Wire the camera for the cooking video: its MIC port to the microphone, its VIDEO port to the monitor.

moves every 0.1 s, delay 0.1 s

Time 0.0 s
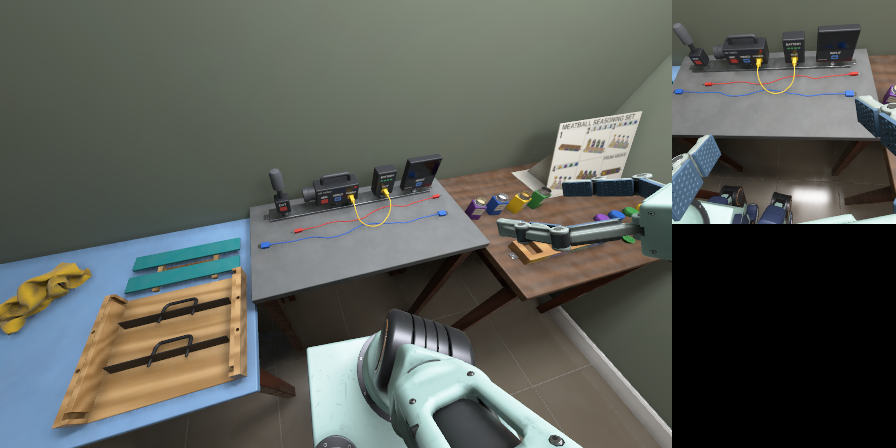C551 R577564309470565570588491546138e520509221

hold
R500500501
R499500503501499499500
R498500508502496497500
R496499513503493494500
R495499518505491492500e505498503
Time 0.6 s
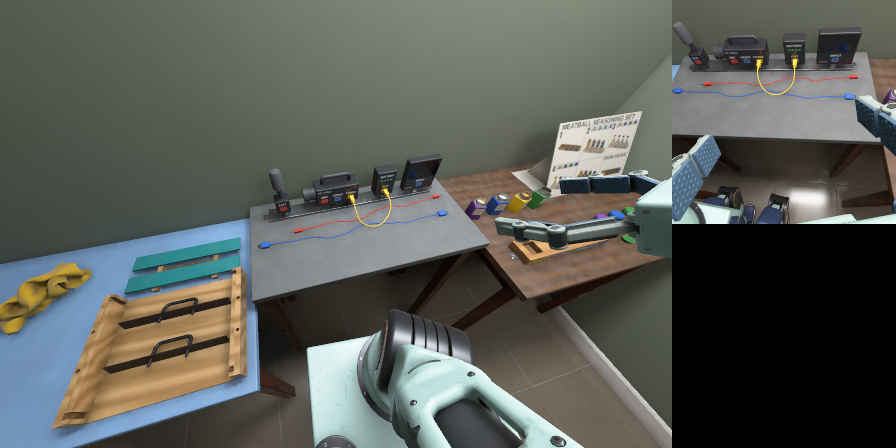C551 R576564312469565570586487550138e522509221

R492499523506489490500e506497505
R489499528507487489500e509497505
R486499532509485487500e510497505
R482499535510483485500e511497506
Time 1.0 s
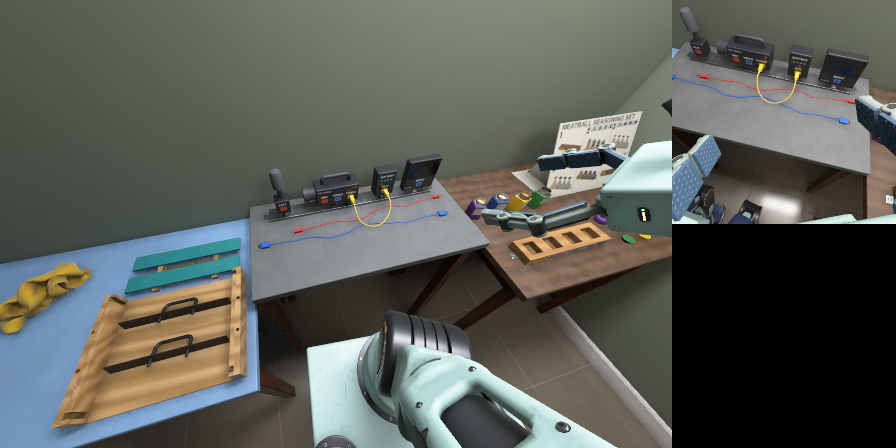C551 R573564321467564570575472561138e524508223

R477499538511482484500e513496507
R471500540513479484500e514496510
R462502542514476484500e516495514
R452504542513474485500e517494519
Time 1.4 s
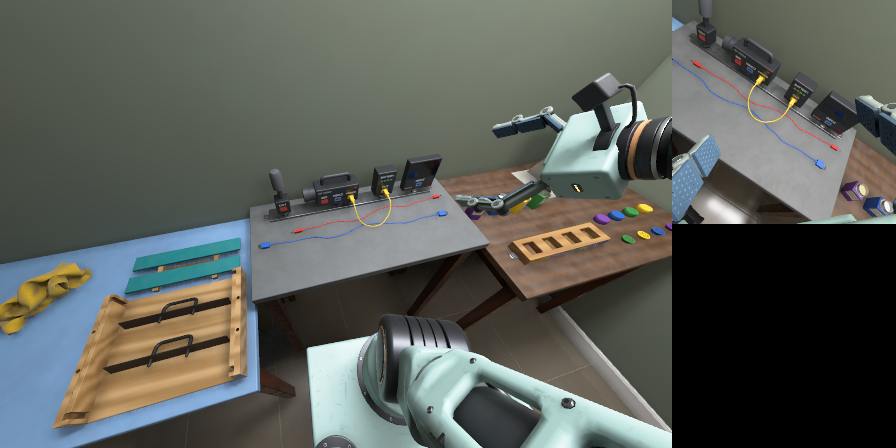C551 R563564338461561569545447572138e530506227

R442506537512473489500e516492525
R434509529510471493500e514492531
R429511522509471496500e511492534
R426512516509471497500e507493536
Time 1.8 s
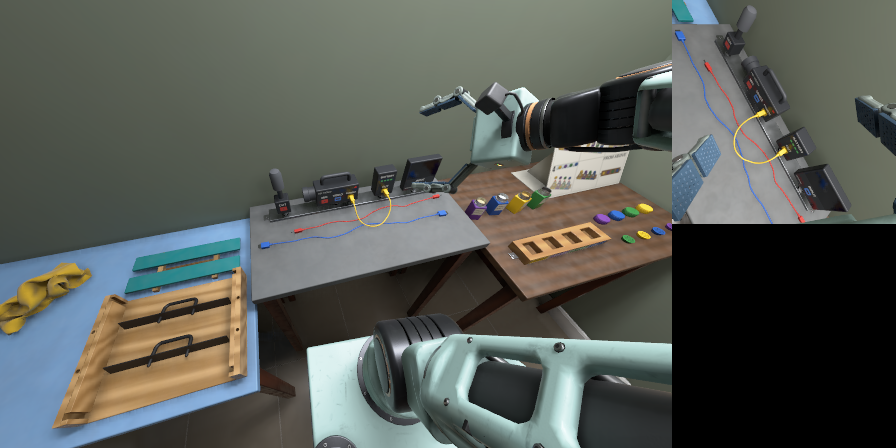C551 R539566354444558560503430571138e537503238

R422512510509471498500e501493538
R421512504510471499500e496495537
R420514498512470498500e490496537
R424518493517468494500e483497535
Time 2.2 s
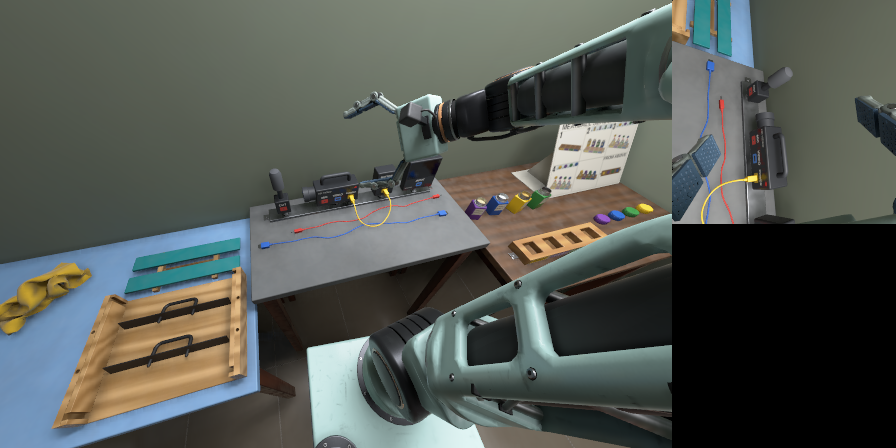C551 R501572359423553535468420551138e536499258

R443522493522469488500e481498527
R470523496527471484500e484499519
R491522501529472482500e488500513
R501522504528472481500
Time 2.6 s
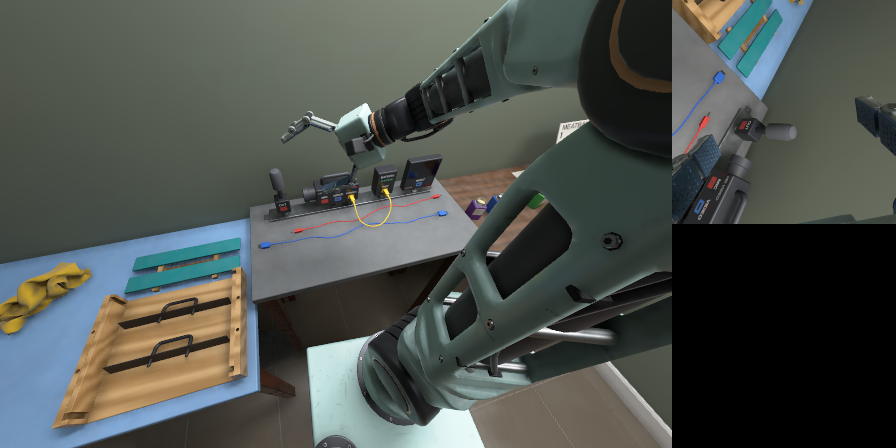C551 R481581357421559519442419509138e531499266

R503521506526473482500
R503518507525473483500
R504516507522474485500
R503514507520475487500
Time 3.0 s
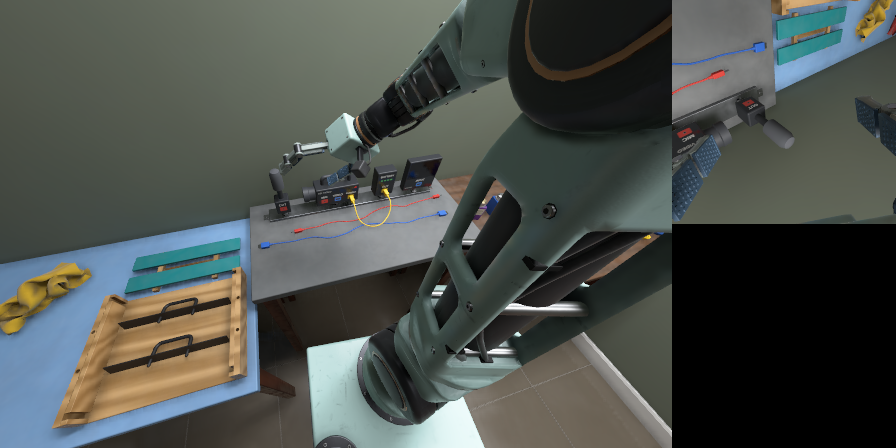C551 R482590360433573514431446451138e527499271

R503513508519476488500e499501509
R503510507516478489500
R505509508516478490500
R502508506513481492500
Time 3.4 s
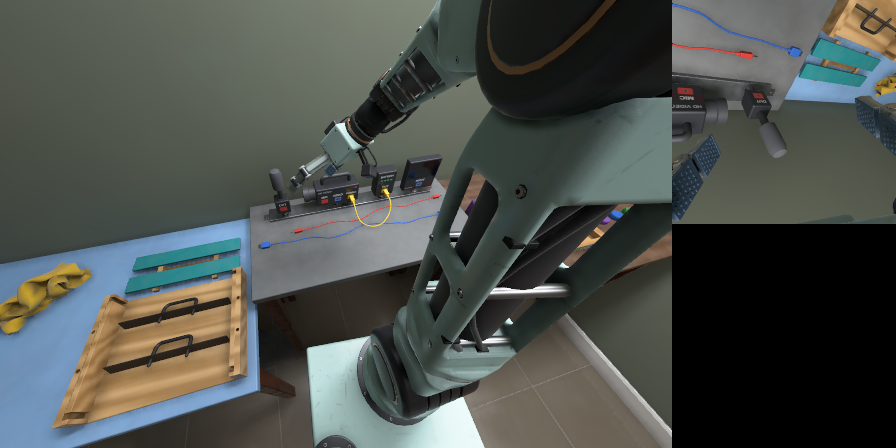C551 R484595363442580512448476418138e526500275

R501506505511485494500
R501504504508488495500
R501503504506491496500e503501503
R500503503505494497500
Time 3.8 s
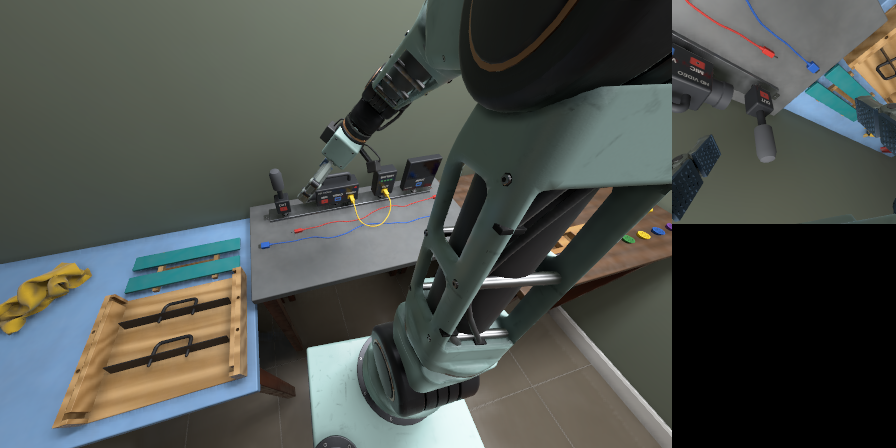C551 R484598365447584512472496404138e526500278

R501501502503497499500
R500500500501498500500
hold
hold
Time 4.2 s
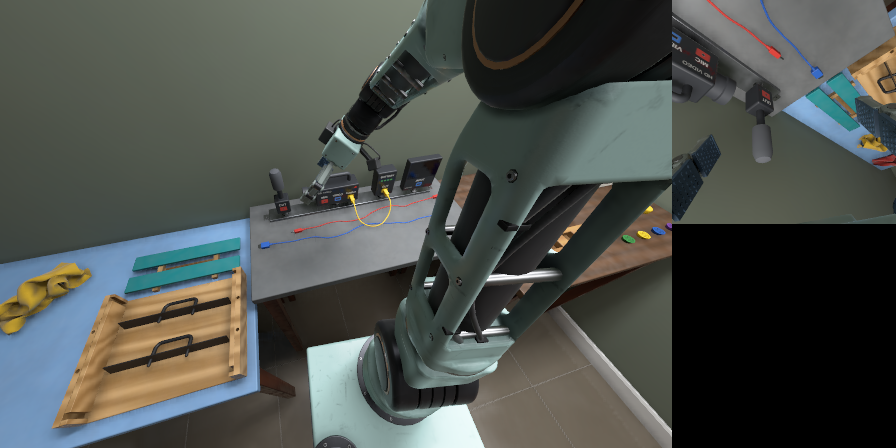C551 R485599366448585513476500403138e526500279

hold
R498507501500498500460
R496516503500495500460
R493527507500490501460
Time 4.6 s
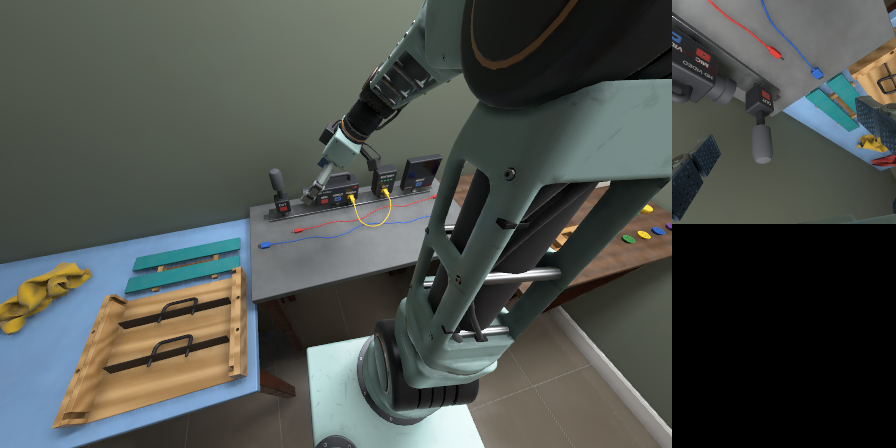C551 R484600366448585512478500403138e526501280

R491536509500487501460
R489544510500486501460
R487548510500486501460
R487550510500486501460
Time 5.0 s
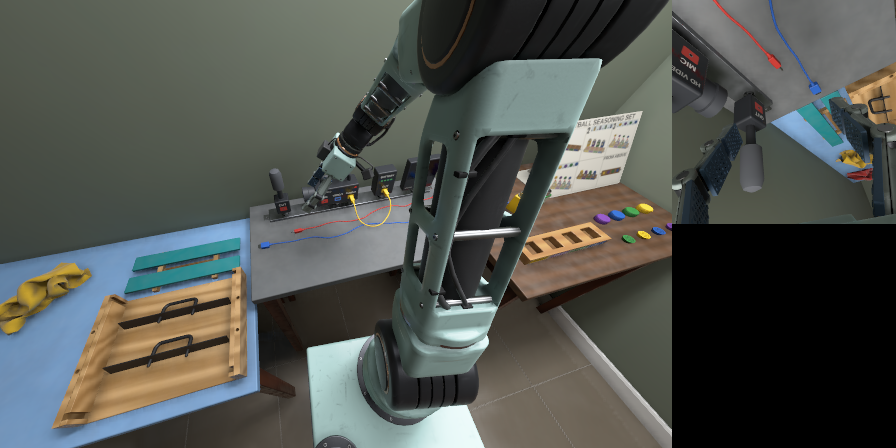C551 R481615370446584502496500400090e525506296

R487547508500486502460
R488543504501486502463
R490536502501488501500
R492526500501490501500
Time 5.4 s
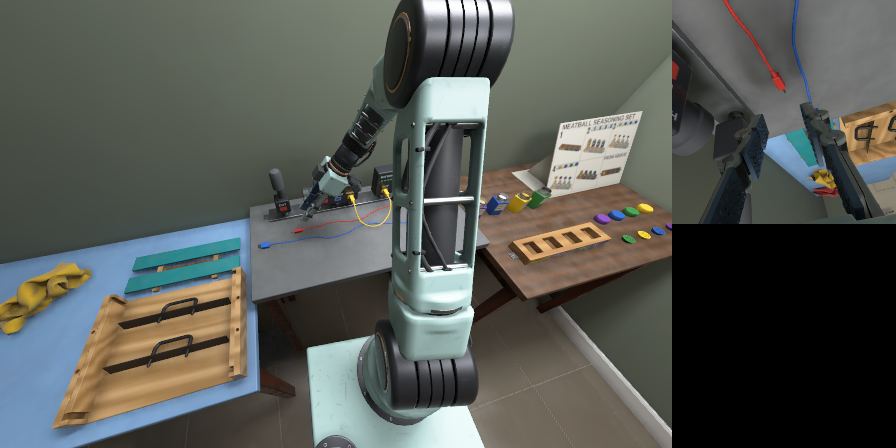C551 R475635373444582489518499402032e524518317

R494516500501493501500
R498507499
R500502499
R500500500
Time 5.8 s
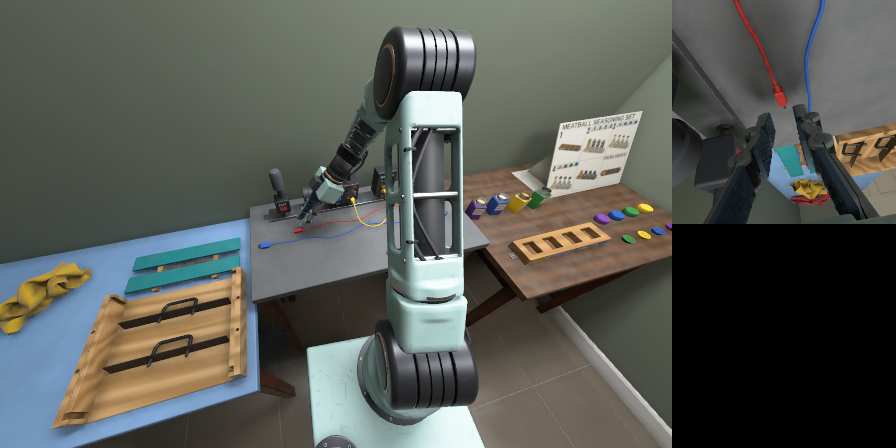C551 R472644373445582483529500404024e524524324

hold
R499501500
R497505499
R495509499500499500500
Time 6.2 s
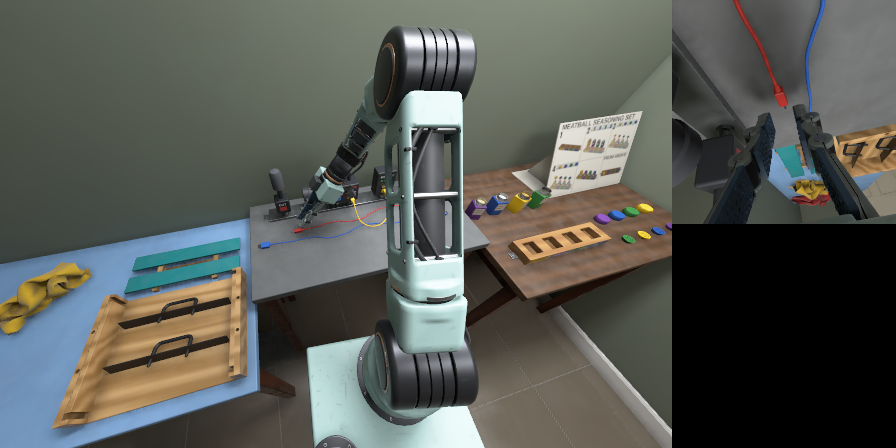C551 R472644373445582484529500404024e524524324

R493513499
R493515499499499499500
R495514499
R498513500500499500500
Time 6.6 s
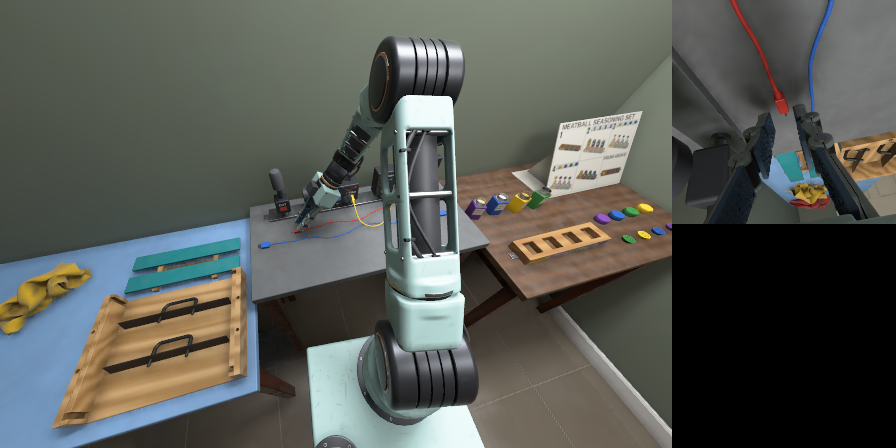C551 R469649373446582482530500405024e522527327

R499511500
R500509500
hold
R500501500
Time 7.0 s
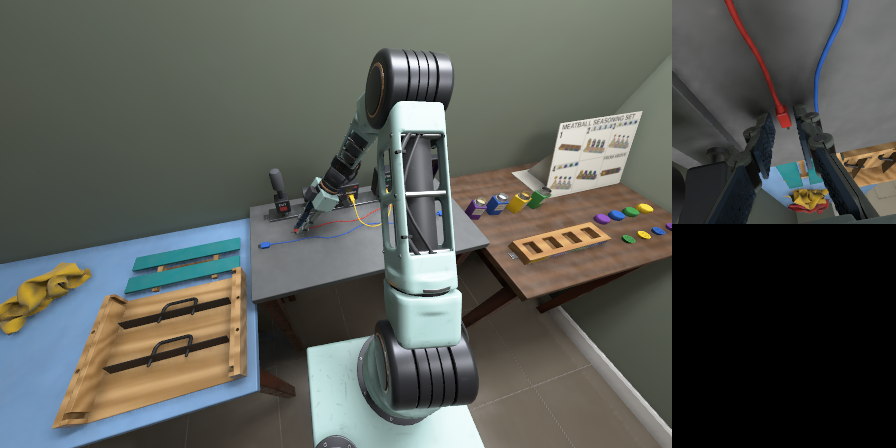C551 R469654372446582482531499405024e522530330

R500501500500500500490
R500501500500500500490
R500501500500500500478
hold
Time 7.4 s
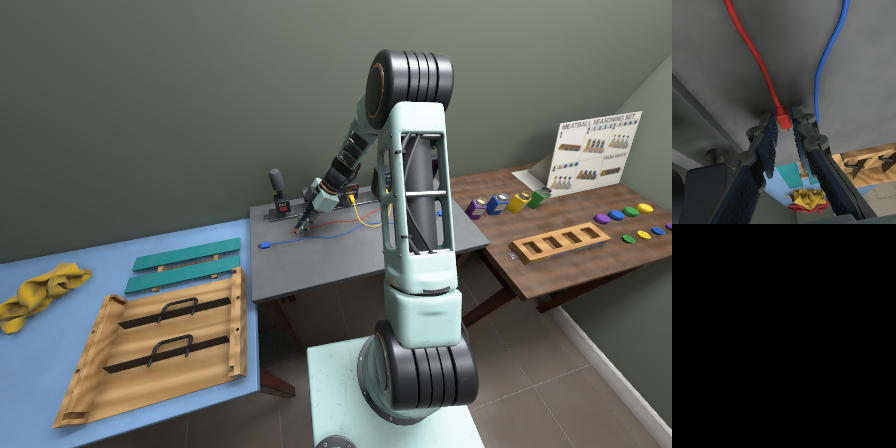C551 R469654372446582482531500405015e522530330

hold
hold
hold
hold
R500496499
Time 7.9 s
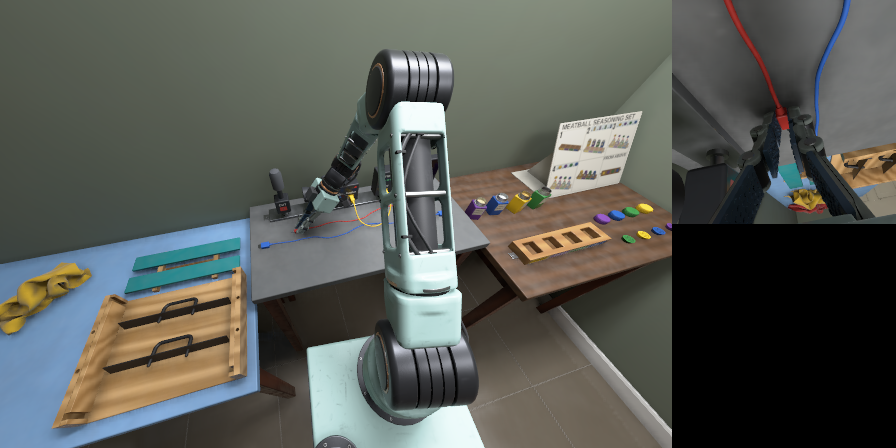C551 R469654372446582482531500405011e522530330

R501491497
R501489496500502500500
R501489496500505500500
R500489496500510500500
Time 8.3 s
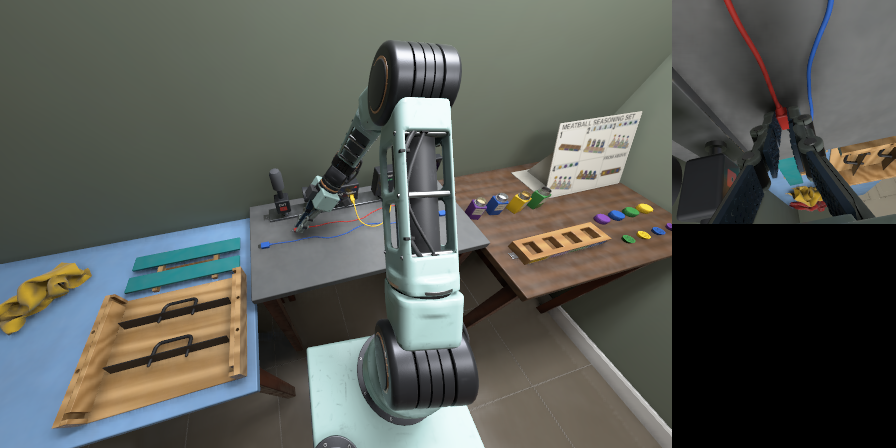C551 R469651371445582483529500404011e523527328

R500488495500515500500
R501488494500518500500
R500489494500518500500
R499489494500518500500
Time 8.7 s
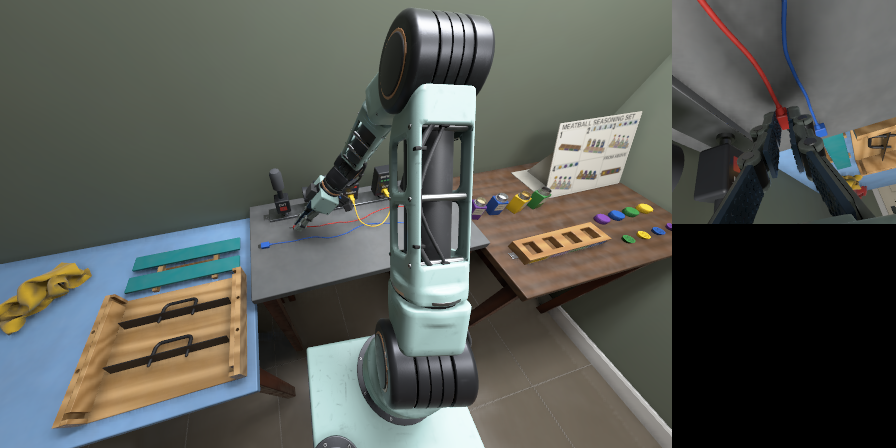C551 R469646369443582497506500400011e524520320

R498489494500518500500e497483477
R497489493500518500500
R495490493499518500500
R495491493499518500500
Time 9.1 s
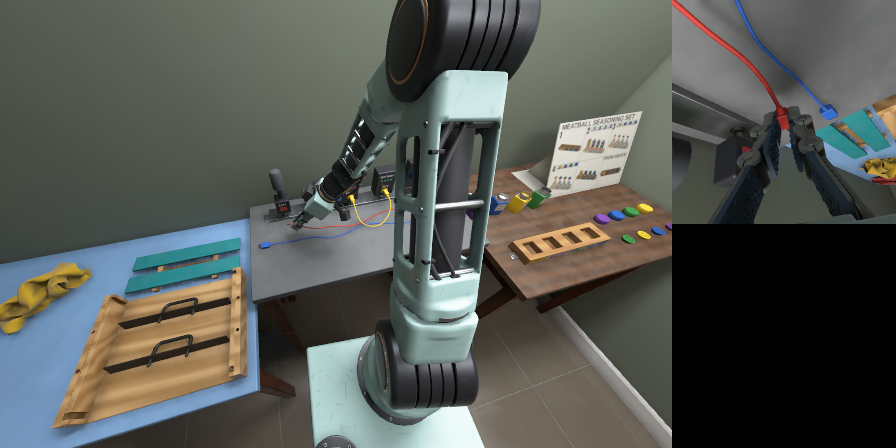C551 R468641366444582513478500403011e524513310

R494491494500518500500
R493491494500518500500
R492491495500518500500
R490492498500518500500
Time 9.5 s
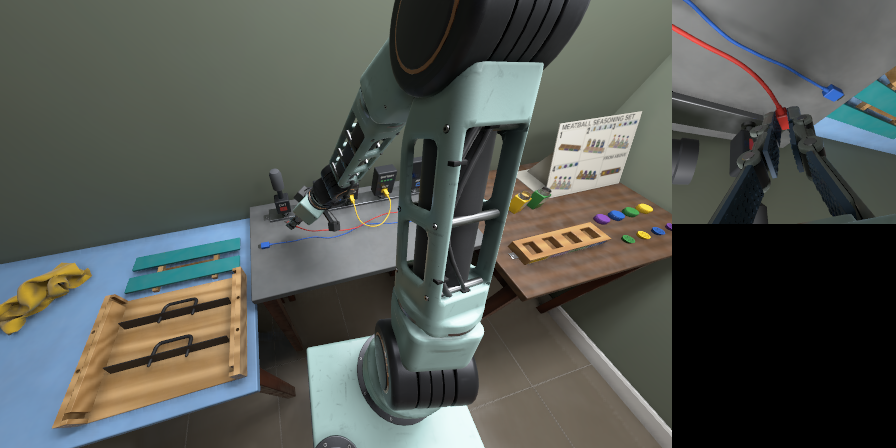C551 R465637364450582528451500413011e523508301

R489494500500518500500
R491497502500517500500
R492498504500517500500
R492500505500516500500
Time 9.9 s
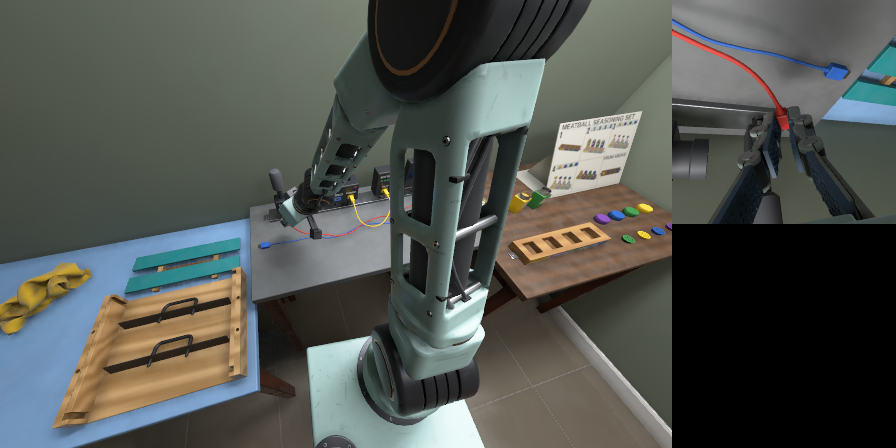C551 R461635364459582540430500429011e518505294

R493502506500514500500
R494503506500514500500
R495504506500515500500
R495506505500516499500
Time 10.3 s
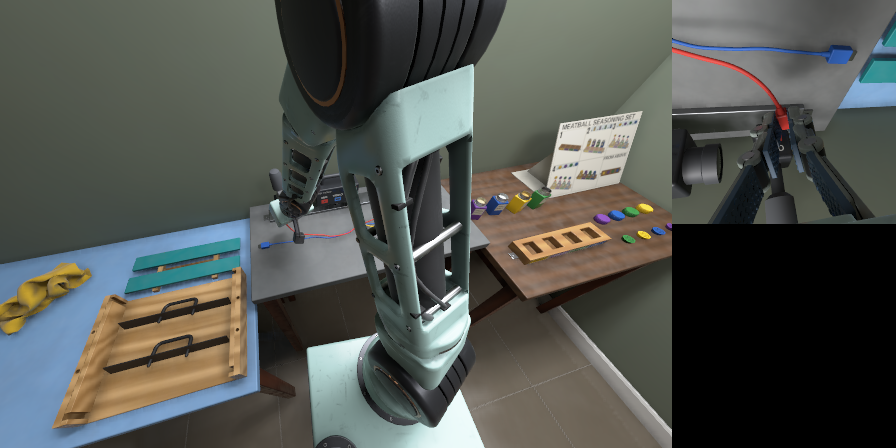C551 R458636366469582548416499446011e505506289

R495508505501517499500
R495509506501518500500
R496508505501515500500
R497509505501510500500
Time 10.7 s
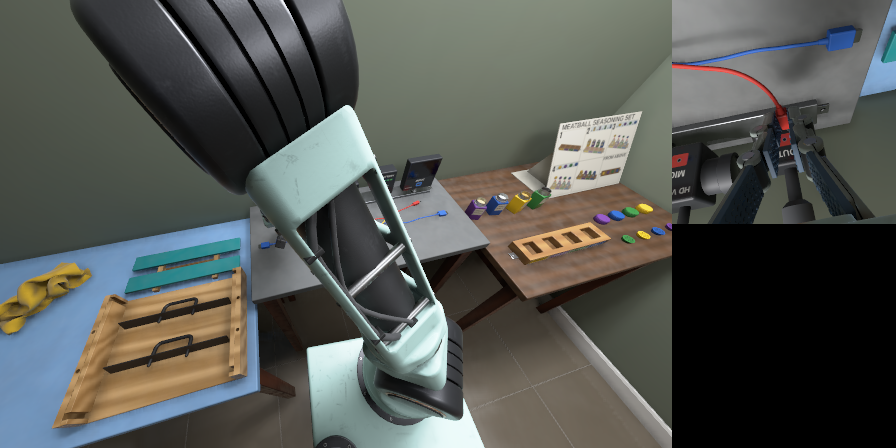C551 R456639369482582554405500469011e487511282

R498506503501506500500
R500503501
hold
hold
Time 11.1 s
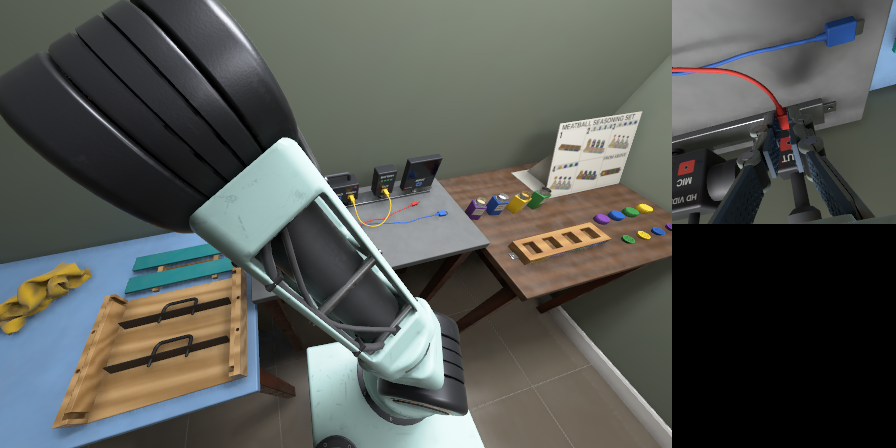C551 R456641370487582556403500476011e479515279

R499499505
R499498510
R500498511499501500500
R500498510
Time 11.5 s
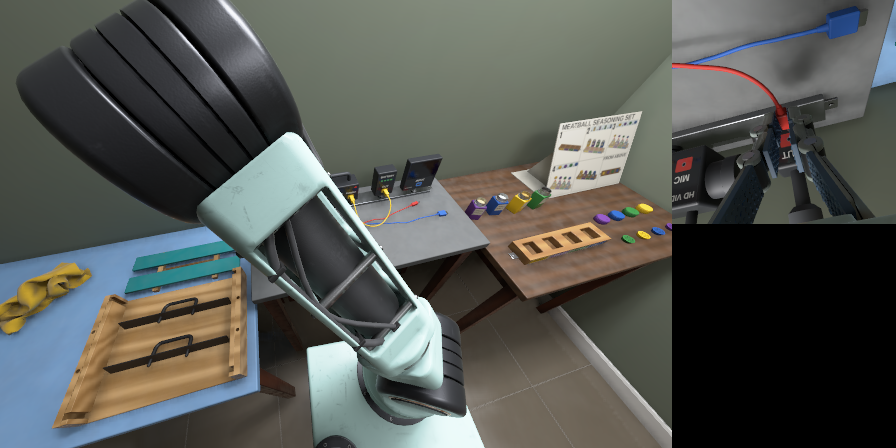C551 R456641373487582556403501476011e479515280

R500498507
R500499506
R500500505
R499500504
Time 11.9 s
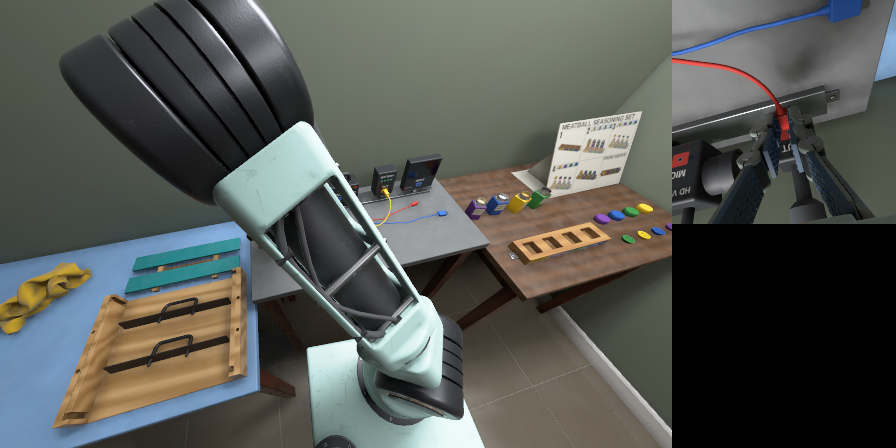C551 R456640376487582555403500477011e481515284

R498500504
R498500505
R499500508
R497500510
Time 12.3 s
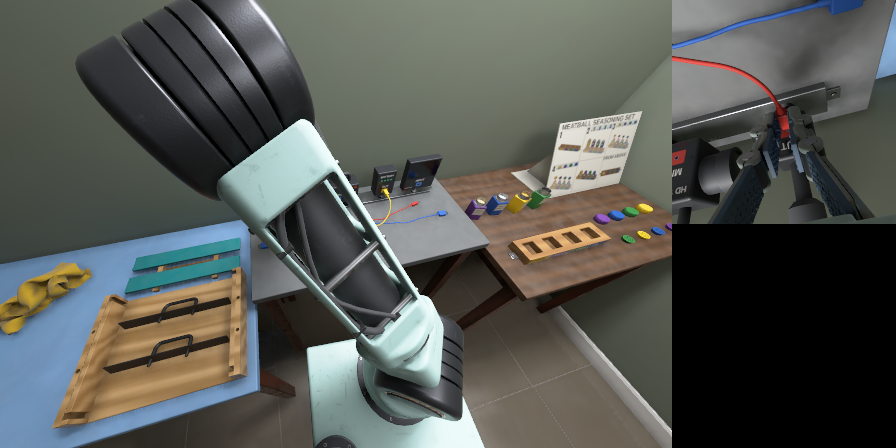C551 R455641378487582555403500477011e481515285

R497500512
R497500512
R497500512
hold
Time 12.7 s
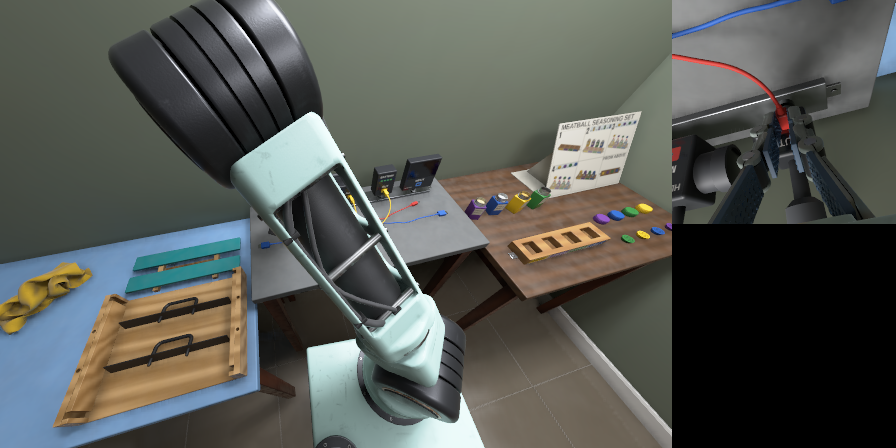C551 R454641381488583554403501477011e482516289

hold
R499500504
R499500501
R500500499
